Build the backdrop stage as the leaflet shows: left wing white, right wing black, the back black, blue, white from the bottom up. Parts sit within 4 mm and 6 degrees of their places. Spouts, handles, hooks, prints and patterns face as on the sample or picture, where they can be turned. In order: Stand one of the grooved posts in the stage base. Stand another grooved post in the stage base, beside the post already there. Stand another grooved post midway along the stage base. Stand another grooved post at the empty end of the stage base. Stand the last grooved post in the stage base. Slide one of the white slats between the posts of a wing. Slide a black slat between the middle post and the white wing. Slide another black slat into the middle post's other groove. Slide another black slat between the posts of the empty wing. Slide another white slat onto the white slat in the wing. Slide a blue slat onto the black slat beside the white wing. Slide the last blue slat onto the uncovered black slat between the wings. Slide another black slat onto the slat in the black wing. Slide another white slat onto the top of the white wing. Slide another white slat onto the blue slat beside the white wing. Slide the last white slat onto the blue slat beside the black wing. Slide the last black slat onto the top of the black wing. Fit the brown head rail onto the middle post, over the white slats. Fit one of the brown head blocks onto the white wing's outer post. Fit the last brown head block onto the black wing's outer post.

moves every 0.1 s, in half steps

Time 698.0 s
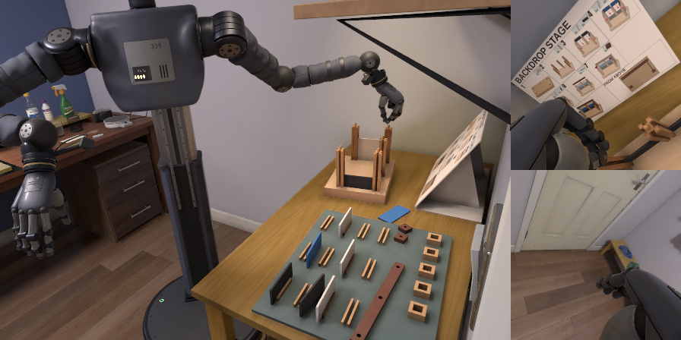C525 R384601411500600500512500401096t515488623i521606624m504606625r487607622l472604602e306543466 L615604569493598520412484545000t515460624i523450625m506449625r490459560l478460555e520562582

hold
hold
Lt500504501i501493502m499502499
Lt500518504i501477505m498511484r500500501
Lt499533504i498459503m498513467r500500502l500500501
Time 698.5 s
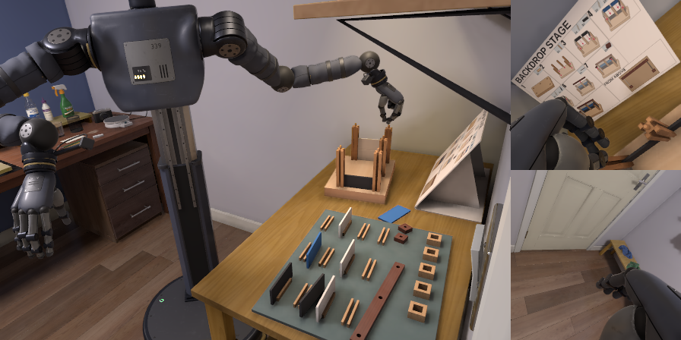C525 R384601411500600500512500401096t515488623i521606624m504606625r487607622l472604602e306543466 L615604569493598520412484545002t515465625i525441628m506453621r490459561l478460555e520562582

L500500500t500541500i494456498m500505457r500501504l500500502
Lt501533497i491467494m501497467r500501505
Lt501522495m502496485r500501503l500500502
hold
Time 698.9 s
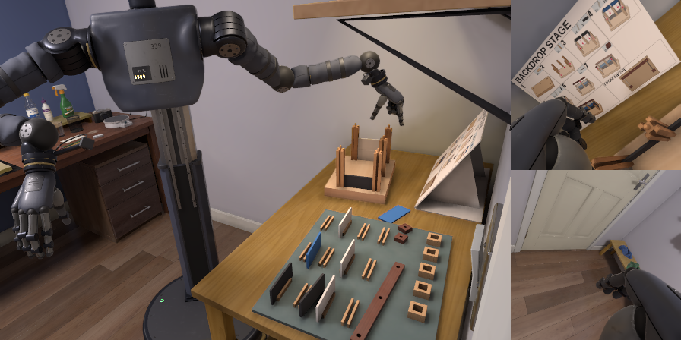C525 R384601411500600500512500401096t515488623i521606624m504606625r487607622l472604602e306543466 L615604569493598520412484545064t515507625i517399625m506458576r490460566l478460557e520562582

Lm501499498
Lm500499498l500500501
hold
Lt500501500l501501502
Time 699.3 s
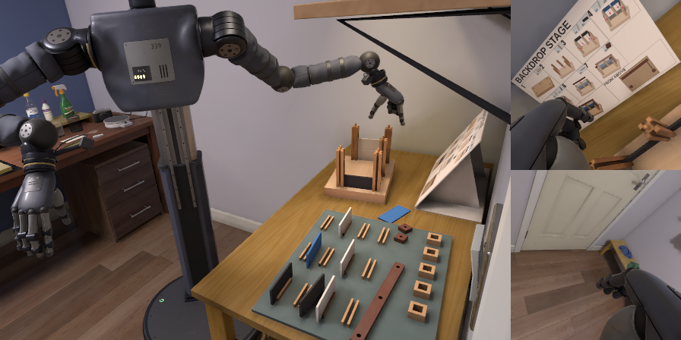C525 R384601411500600500512500401096t515488623i521606624m504606625r487607622l472604602e306543466 L615604569493598520412484545070t515512623i516397625m506457574r490460566l478460558e520562582

hold
L502496495t500485502i499508501
L507488481t500483500i499512501
L513490463499504498500t500485497i500510500
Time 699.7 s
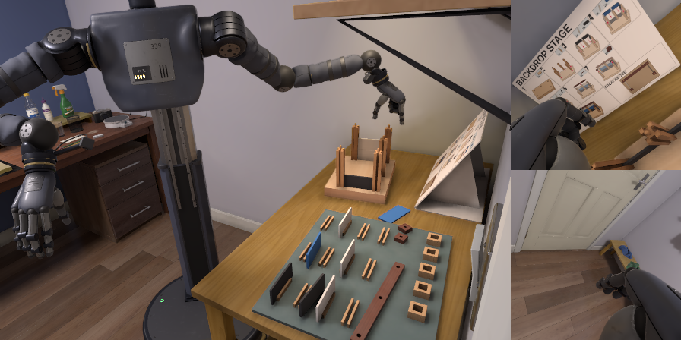C525 R384601411500600500512500401096t515488623i521606624m504606625r487607622l472604602e306543466 L616603566493598520412485545050t515498624i515408627m506457574r490460566l479461560e521562582

L518502445500510496500t500490491i500505498
L522518428499514494500t500495494i500507490
L525528411499516494500t500497495i500504493
L520536402499518494500t500498495i500503492
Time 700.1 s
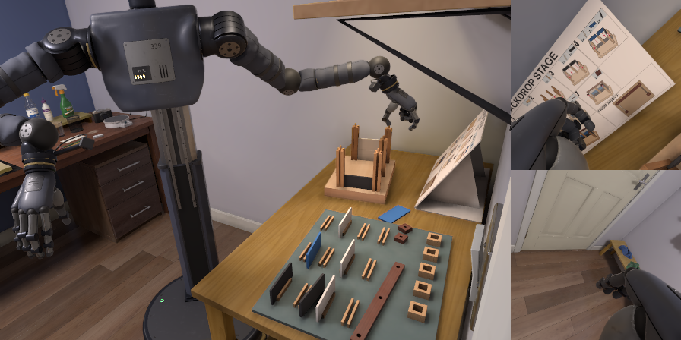C525 R384601411500600500512500401096t515488623i521606624m504606625r487607622l472604602e306543466 L621607549499598520417488554039t515490616i515415619m506457574r490460566l479461560e526564576

L512542399499518494500t500498498i500500501
L501548402498518492500t500494497i501505500m500500498r500499498l500500498
L489550406498518492500t500499499i500501499m500499500r500499500l500501500
L475554410498518492500t500497499i500504498m500500499r500500499l500500499
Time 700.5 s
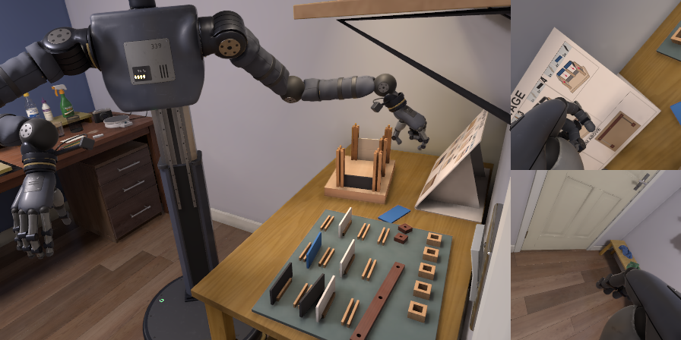C525 R384601411500600500512500401096t515488623i521606624m504606625r487607622l472604602e306543466 L621618528507598519425493565034t516486613i515418617m506456573r490459565l479461559e528569568

L463556416497518493500t500497500i500503499m500500497r500500497l500500497
L452560421497518493500r500500497l501500497
L446560426497518495500m500500497r500500497l501499497
L441562430499518494500m500500497r500500497l501499498
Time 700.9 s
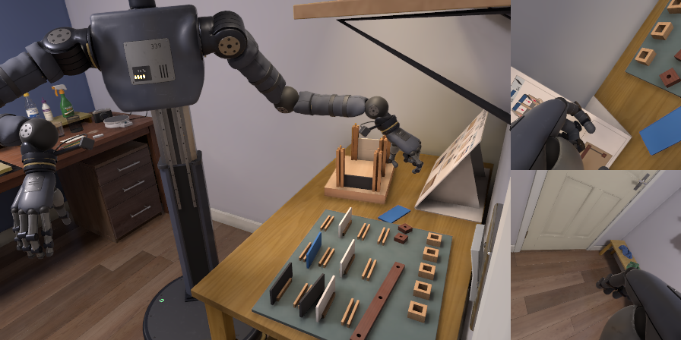C525 R384601411500600500512500401096t515488623i521606624m504606625r487607622l472604602e306543466 L610631511515598517434497575029t516483613i516421617m506456570r490460562l479460556e522577564

L441566435498520492500m500500497l500500498
L449574442497518493500t500500499m500500497r500500497l500500498
L462580456i500500499m500500497r500499498l500499498
L477576473500502500500t499506500i499496497m500500506r500500507l500501506
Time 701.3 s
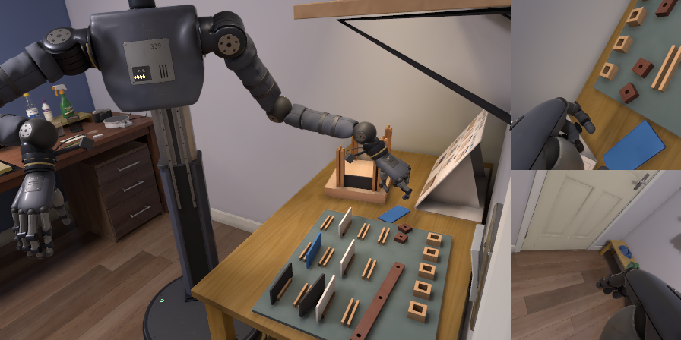C525 R384601411500600500512500401096t515488623i521606624m504606625r487607622l472604602e306543466 L601647500520597514441500581029t515483612i516422616m506456566r490459559l479460553e515584559

L490560489m500500506l500501506
L497536499t500505500m500500506
L499514503i500499499m500500503
hold
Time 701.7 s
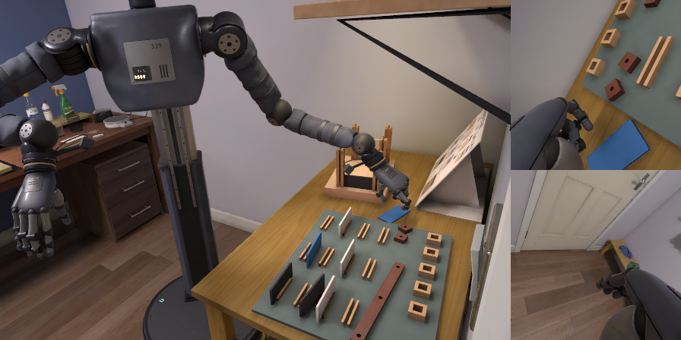C525 R384601411500600500512500401096t515488623i521606624m504606625r487607622l472604602e306543466 L600654499520597514441500581037t515489612i515418614m506457574r490460566l479461559e515585555

hold
hold
L502518499501500497500
L502536499503500496500
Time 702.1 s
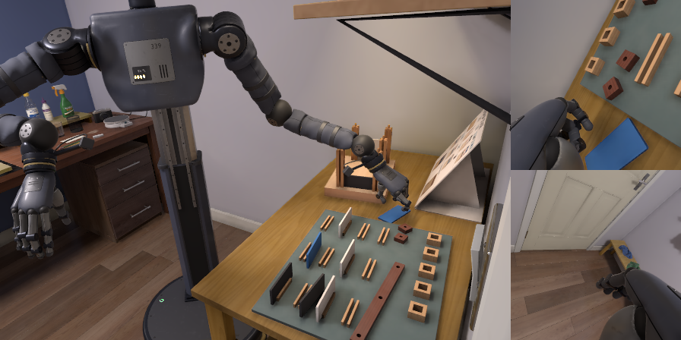C525 R384601411500600500512500401096t515488623i521606624m504606625r487607622l472604602e306543466 L600657499521597515441500581037t515489612i515418613m506457574r490460566l479461559e515586555

L500538500503500496500
L500530500
L500522500
L500516500
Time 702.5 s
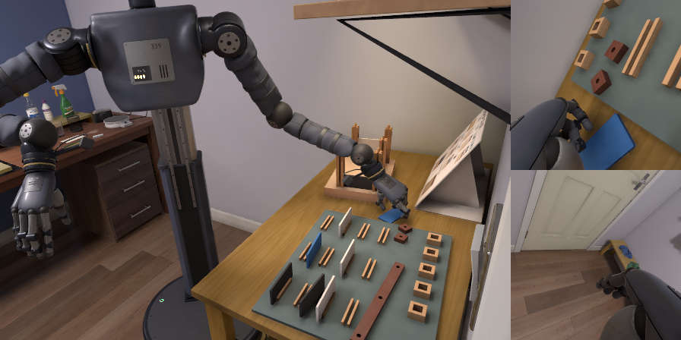C525 R384601411500600500512500401096t515488623i521606624m504606625r487607622l472604602e306543466 L600663499522596516441500581037t515489612i515418613m506457574r490460566l479461559e515587552

L500510500
hold
hold
L500502500t500496495i501504494
L501504502t501494494i501505494
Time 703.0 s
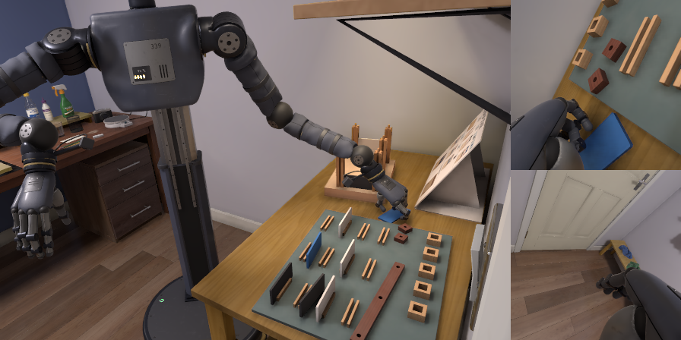C525 R384601411500600500512500401096t515488623i521606624m504606625r487607622l472604602e306543466 L600664499522596516441500581033t515487610i516421610m506457574r490460566l479461559e515587551

L501504502
L502504499t501495498i501504499
L502504499t501495499i501505500
Lt500495500
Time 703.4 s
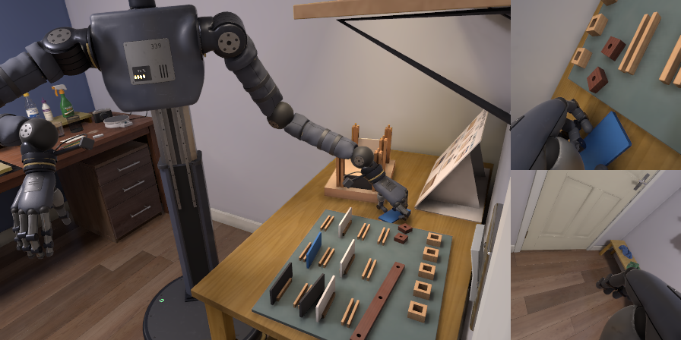C525 R384601411500600500512500401096t515488623i521606624m504606625r487607622l472604602e306543466 L601664499522596516441500581026t516482607i516424608m506457574r490460566l479461559e516587551

Lt500499500i500501500r500500499
Lt500496499i500504499m500500497r500500497l500500498
L501504502l501500497
Lt500495499m500500497r500500497
Li501505499m500500497r500500497l501499497
Lt500496499m500500497
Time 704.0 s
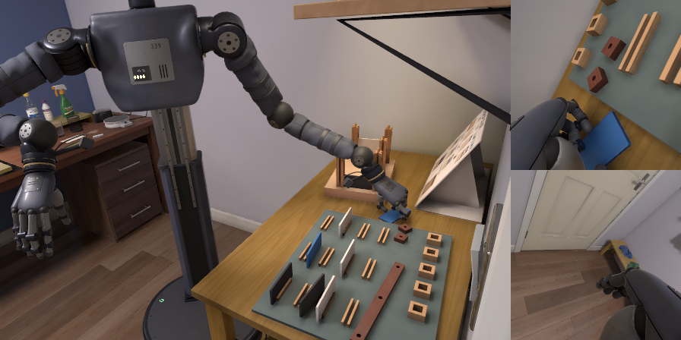C525 R384601411500600500512500401096t515488623i521606624m504606625r487607622l472604602e306543466 L601665499522596516441500581026t516482607i516424608m506457570r491460562l479460555e516587551

Lm500500497r500500497l500500498
Lm500500497r500500497l500500498
L498502501
L498496501m500499497r499499498
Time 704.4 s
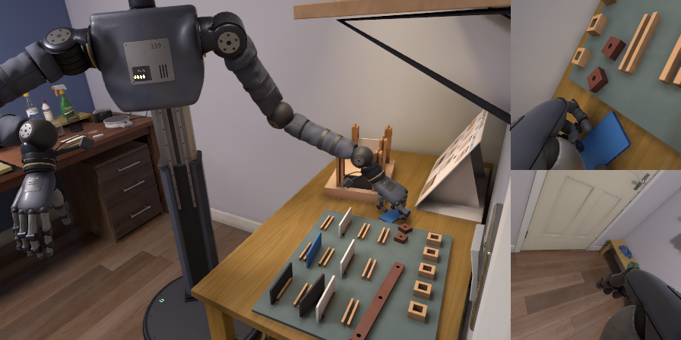C525 R384601411500600500512500401096t515488623i521606624m504606625r487607622l472604602e306543466 L600664499522596516441500581026t516482607i516424608m506457566r491460559l479460553e516587551

L500488500l500499499
L500482500
L500478500
L500472500r500498499
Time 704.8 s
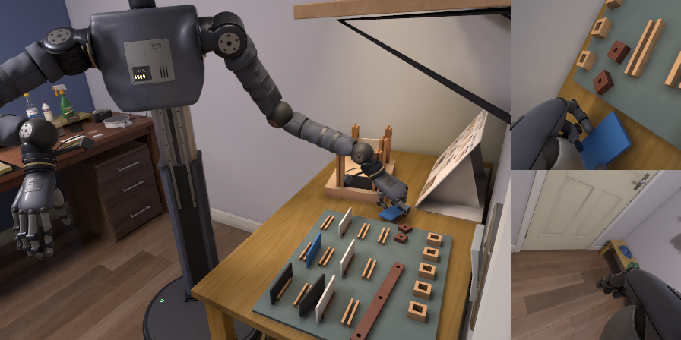C525 R384601411500600500512500401096t515488623i521606624m504606625r487607622l472604602e306543466 L600660499522596516441500581027t516482607i516424608m506456565r490459558l478459552e515586552

L500464500
L500460500
L500462500e493500508
L500476500e495502503
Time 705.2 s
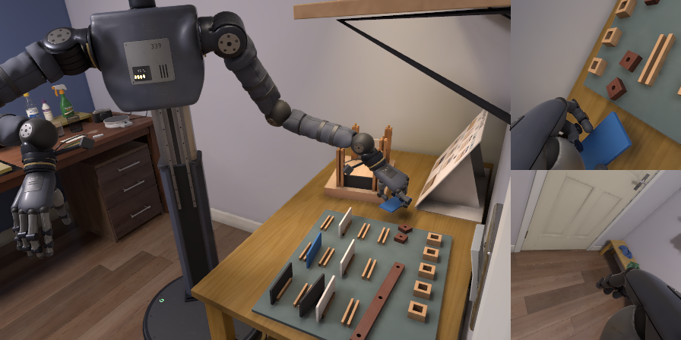C525 R384601411500600500512500401096t515488623i521606624m504606625r487607622l472604602e306543466 L600653499522596516441500581027t516482607i516424608m506456565r490457557l479459552e514586555

hold
hold
hold
L502500499e511490510
Le531470529
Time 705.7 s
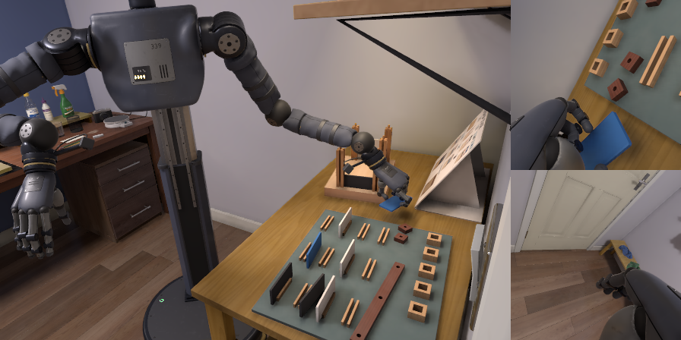C525 R384601411500600500512500401096t515488623i521606624m504606625r487607622l472604602e306543466 L600652499522596516441500581027t516482607i516424608m506456565r490457557l479459552e515585556

Le545454541
Le551446538
Le551444529
Le552444522
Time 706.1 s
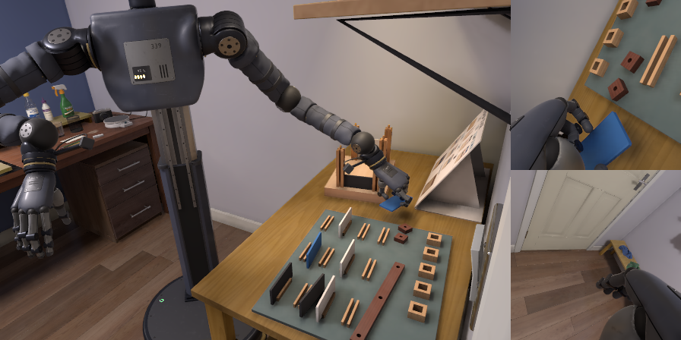C525 R384601411500600500512500401096t515488623i521606624m504606625r487607622l472604602e306543466 L601652499522596516441500581027t516481607i516424608m506456565r490457557l479459552e525575564

Le551446514
Le548448508
Le545450501
Le542452496
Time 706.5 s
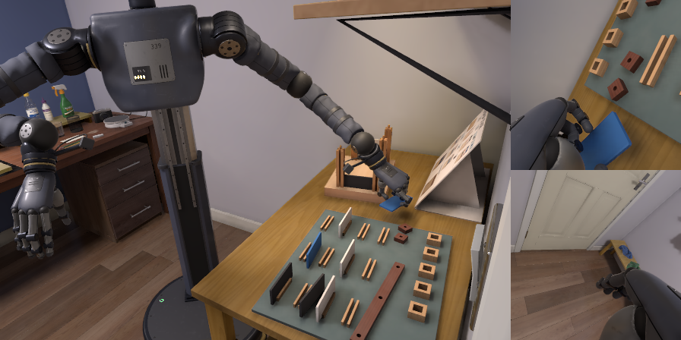C525 R384601411500600500512500401096t515488623i521606624m504606625r487607622l472604602e306543466 L601652499522596516441500581027t516481607i516424608m506456565r490457557l479459552e535563565

Le540454492
L495492498e531460496
L487476495e515468508
L474466492499498498500e493486523
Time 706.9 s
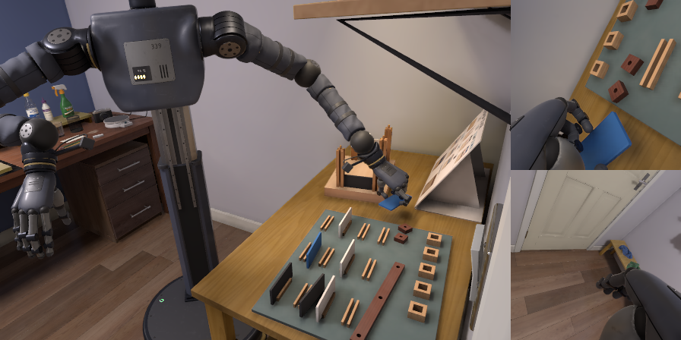C525 R384601411500600500512500401096t515488623i521606624m504606625r487607622l472604602e306543466 L599650499522596516441500581027t516481607i516424608m506456565r490457557l479459552e541555565

L459466488496494495500e469514532
L441472481491490491500e439544540
L418476472487486486500e407574537
L402478466486482484500e387588527
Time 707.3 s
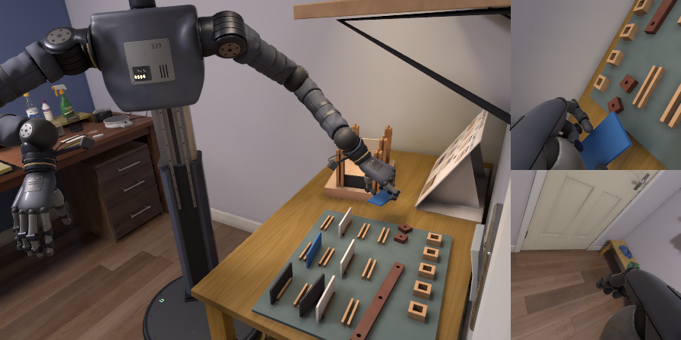C525 R384601411500600500512500401096t515488623i521606624m504606625r487607622l472604602e306543466 L587644495527596512436509577027t516481607i516424608m506456565r490457557l479459552e529563573

L394482463486482484500e379588510
L394486461484482485500e375582497
L392492462484482485500e369572484
L392498462486482484500e389552479
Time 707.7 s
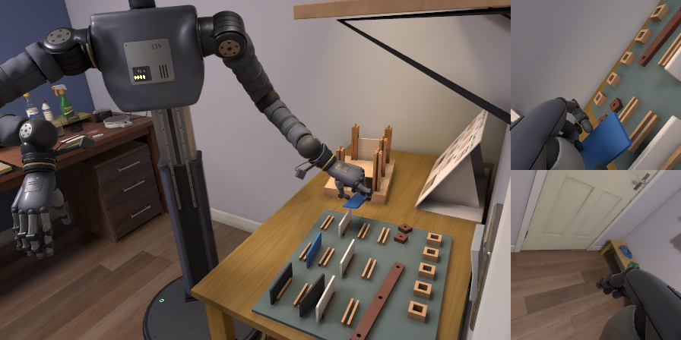C525 R384601411500600500512500401096t515488623i521606624m504606625r487607622l472604602e306543466 L564640487537593505428525565027t516481607i516424608m506456565r490457557l479459552e502581574

L392502462486484484500e422534479
L397508464485484483500e450524479
L408514468483480483500e470522474
L420524471485484487500e492520468
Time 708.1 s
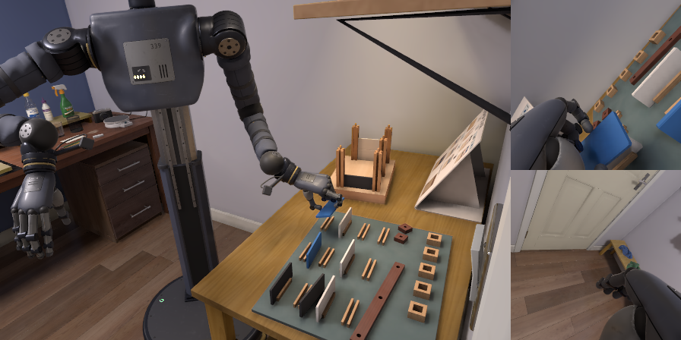C525 R384601411500600500512500401096t515488623i521606624m504606625r487607622l472604602e306543466 L542642479547588501424540551027t516481607i516424608m506456565r490457557l479459552e489587569

L436542477492492493500e513516467
L457552485e525512468
L481550493500500500500e526508475
L496538500e515506484
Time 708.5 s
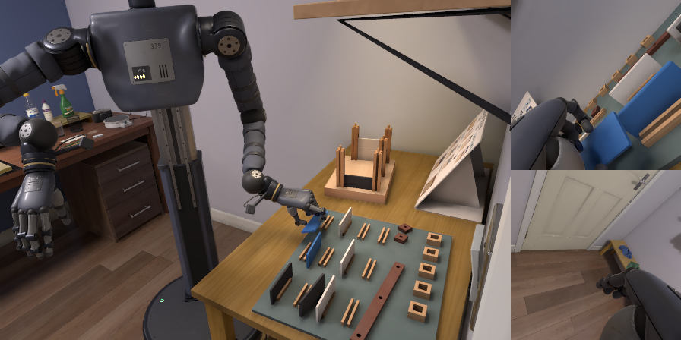C525 R384601411500600500512500401096t515488623i521606624m504606625r487607622l472604602e306543466 L533651475551586499424545546027t516481607i516424608m506456565r490457557l479459552e493590562

hold
L498504501
hold
L500500500
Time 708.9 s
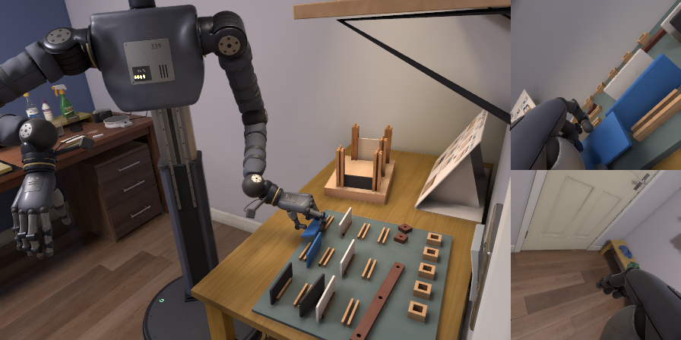C525 R384601411500600500512500401096t515488623i521606624m504606625r487607622l472604602e306543466 L532654475550586499424545547027t516481607i516424608m506456565r490457557l479459552e493590562

L500504500
L500514500
L500520500
L500518500
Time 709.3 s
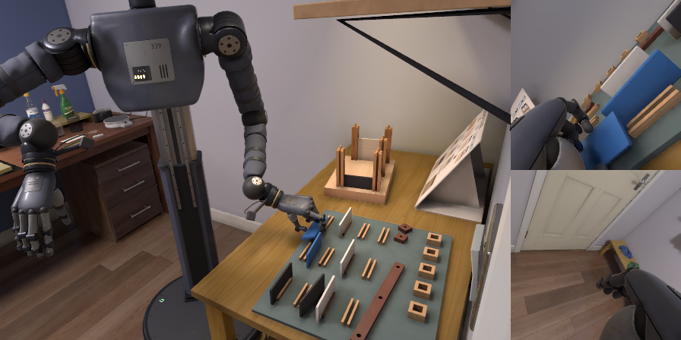C525 R384601411500600500512500401096t515488623i521606624m504606625r487607622l472604602e306543466 L532656475550586499424545547027t516481607i516424608m506456565r490457557l479459552e493590561

L500516500
L500514500
L500510500
hold
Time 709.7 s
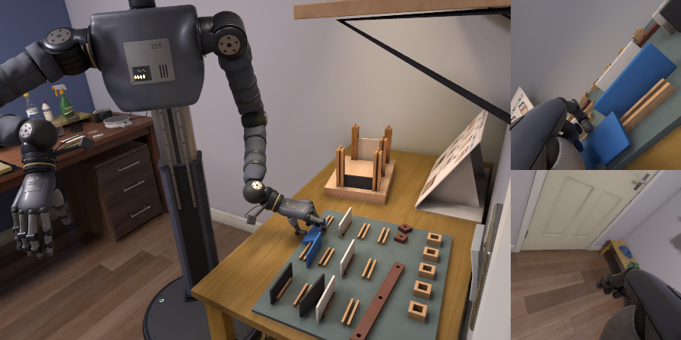C525 R384601411500600500512500401096t515488623i521606624m504606625r487607622l472604602e306543466 L532659475550586499424545547027t516481607i516424608m506456565r490457557l479459552e493591559

hold
hold
Lt500498500i500503499
L498498501t500499500i500501500
L496496502t499501500i500499500
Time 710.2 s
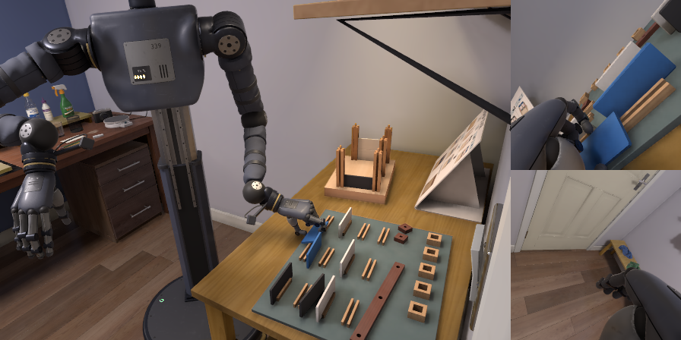C525 R384601411500600500512500401096t515488623i521606624m504606625r487607622l472604602e306543466 L532659475550586499424545547026t516481607i516425608m506456565r490457557l479459552e493591559

L496496500t500503501i500496501
L496494500t499507506i499492506m500501504r500500502l500501502
L497490499m500500506l501502503
L496476502t499504504i499497504m500500506r500503504l500501505
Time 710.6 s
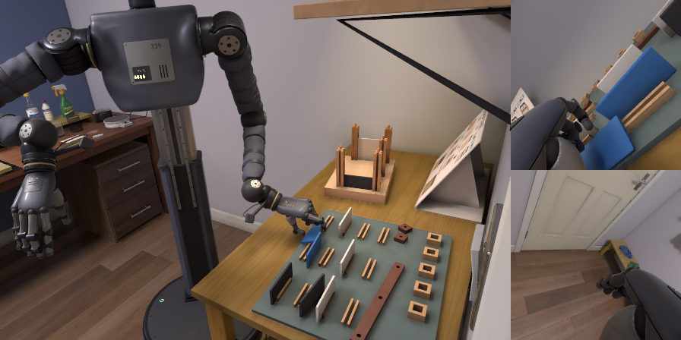C525 R384601411500600500512500401096t515488623i521606624m504606625r487607622l472604602e306543466 L531657475550586499424545547036t515488612i515417613m506456569r490458559l479461555e492591560

L497462504t500502501m500500505r500501503
L499466503499500507500m500500504l500500503
L501476502501502515500r500500502
L502482504502502523500r500500502l501500502
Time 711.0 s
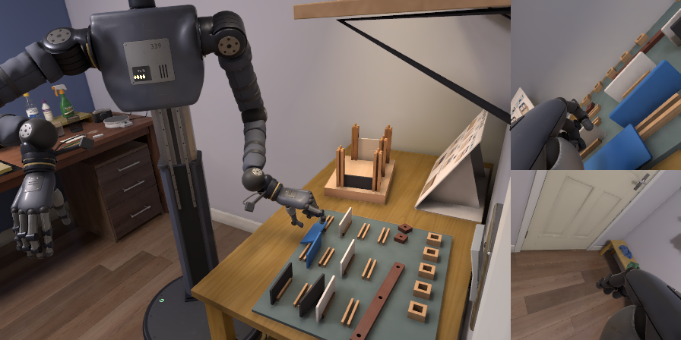C525 R384601411500600500512500401096t515488623i521606624m504606625r487607622l472604602e306543466 L531651476543590499421538548037t515489613i515417614m506456574r490459563l478461558e493589564

L504482505502502532500r500500502e531480523
L505478506502504537500r500500502e541476523
L503478507502504537500e543476522
L503480507502504537500e544476519
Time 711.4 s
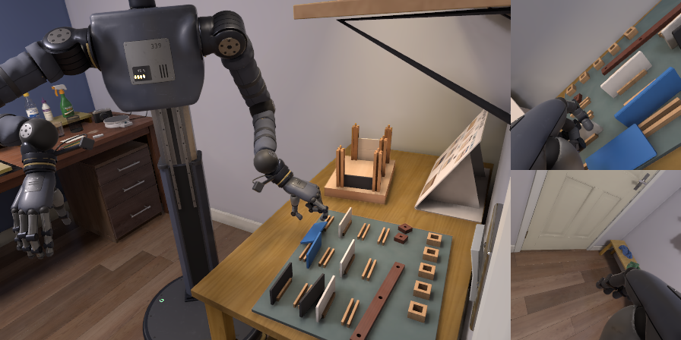C525 R384601411500600500512500401096t515488623i521606624m504606625r487607622l472604602e306543466 L531647477518598500415516550037t515489613i515417614m506456574r490459565l479461560e501584568

L503480505501504535500r500501501e544476515
L502484504501502526500e537478509
L501490502501502517500e527484505
L501496502500502509500
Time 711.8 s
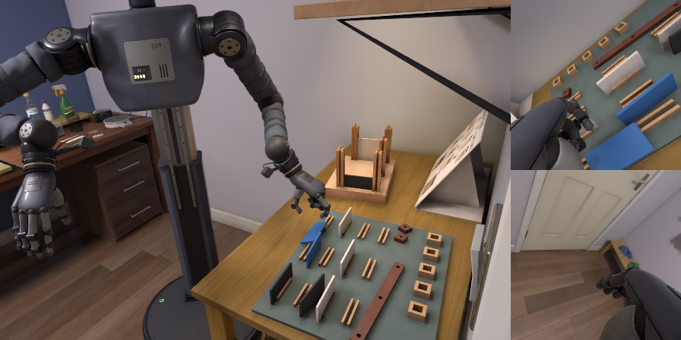C525 R384601411500600500512500401096t515488623i521606624m504606625r487607622l472604602e306543466 L530644478501600500415501552037t515489613i515417614m506456574r490460566l479461560e508580571

hold
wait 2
Lt500500501i500499501m500501501
Lt501505506i501494507m499500512
Lt503512510i503485510m498487534
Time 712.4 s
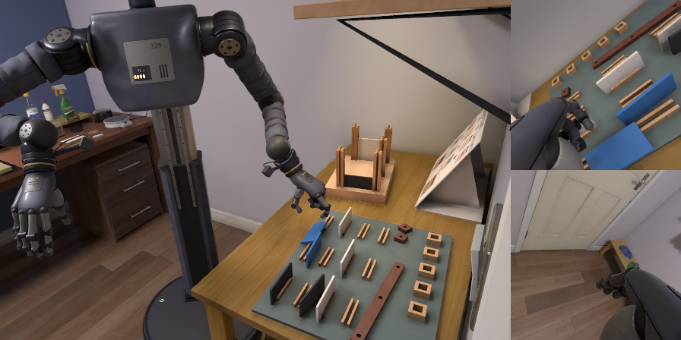C525 R384601411500600500512500401096t515488623i521606624m504606625r487607622l472604602e306543466 L530644478500600500415500552039t516490614i515415617m506457577r490460566l479461560e509579571

Lt497518509i506481508m499456547
Lt498517505i507488504m501442537
Lt500510501m502457516
Lt501505499i503497499m502477501
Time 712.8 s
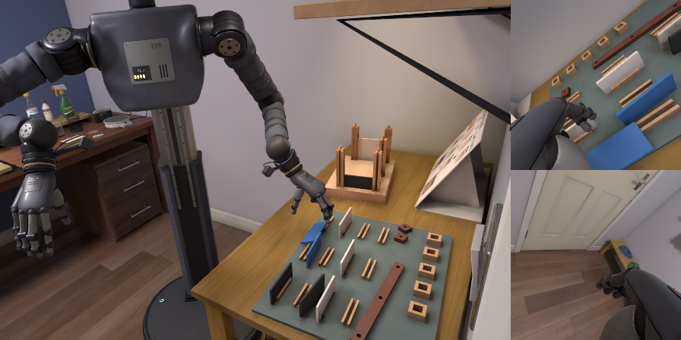C525 R384601411500600500512500401096t515488623i521606624m504606625r487607622l472604602e306543466 L530644478500600500415500552095t515510624i522397625m506404626r490460566l479461560e509579571

Li501497499m500490499
hold
Lt500490501i500510501m500508500
Lt500483501i500516501m500512500
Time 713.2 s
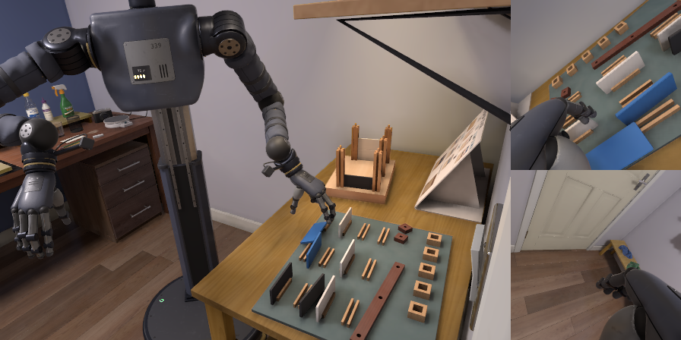C525 R384601411500600500512500401096t515488623i521606624m504606625r487607622l472604602e306543466 L530644478500600500415500552096t515510623i523397625m506396625r490460566l479461560e509579571

Lt500484501i500515501m500512500
Lt499487500i500512500m500512500
Li500506500m500512500
Lt500494500i500505500m500505500
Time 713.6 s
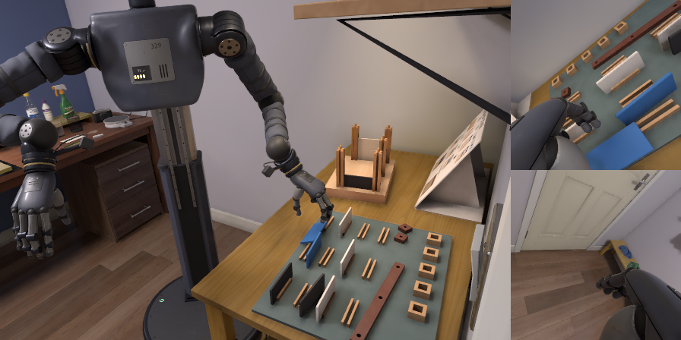C525 R384601411500600500512500401096t515488623i521606624m504606625r487607622l472604602e306543466 L530644478500600500415500552062t515491624i523415625m506414625r490460566l479461560e509579571

Li501504500m500504500
Lt500495500i500502500m500501500r500500499l500500499
Lt500500501i500501500m500501500r500499500l500501500
Lt500501500i500501500m500502500r500500501
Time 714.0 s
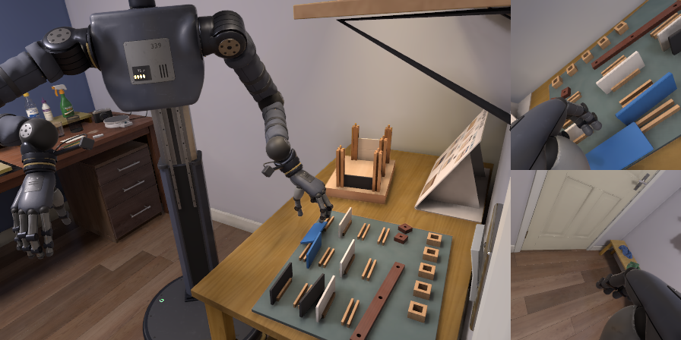C525 R384601411500600500512500401096t515488623i521606624m504606625r487607622l472604602e306543466 L530644478500600500415500552056t515488625i523418625m506417625r490460566l479461559e509579571

Lt500501500r500500501l500500501
Lm500501500
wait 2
L502504499
L505520496500498500500
